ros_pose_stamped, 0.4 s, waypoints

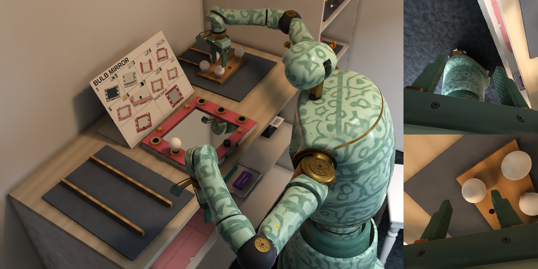R 557 -502 895, -1 1 -100, 76 -65 -1, 59. L 425 314 929, 1 0 -100, 49 -87 1, 72. Base. Camera 172 1141 2029, 21 -70 -68, -97 -24 -5
right_pose: {position: {x: 0.5570, y: -0.5023, z: 0.8946}, orientation: {x: -0.909, y: -0.417, z: 0.001, w: 0.007}}
right_gripper: {position: 0.0592}
left_pose: {position: {x: 0.4249, y: 0.3145, z: 0.9295}, orientation: {x: 0.967, y: 0.253, z: 0.006, w: 0.004}}
left_gripper: {position: 0.0720}
base: {forward: 0.0000, left: 0.0000, turn_left: 0.000}

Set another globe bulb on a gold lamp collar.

right_pose: {position: {x: 0.5569, y: -0.5074, z: 0.8950}, orientation: {x: -0.905, y: -0.425, z: 0.001, w: 0.007}}
